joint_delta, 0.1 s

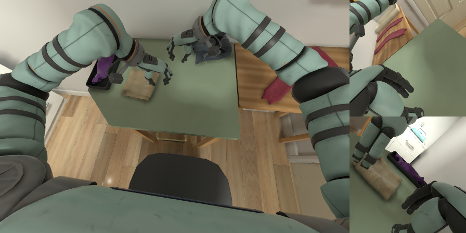R joints 83 34 -50 85 109 -72 -4, 566 57 852, 1 16 -99, 12 98 16, 28, tips 13 19 104, 18 60 105, 4 60 105. L joints 64 60 -35 127 109 -91 28, 447 109 858, -2 6 -100, -32 95 6, 28, tips 13 -19 104, 17 -60 105, 3 -60 105. Torso joints 127. Base. Camera 209 10 1202, 33 8 -94, 13 -99 -4

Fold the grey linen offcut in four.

R495518493503467515542499t500500500i500500500m500500500 L481518518508442527557501t500499500i500499500m500500500 B500500500
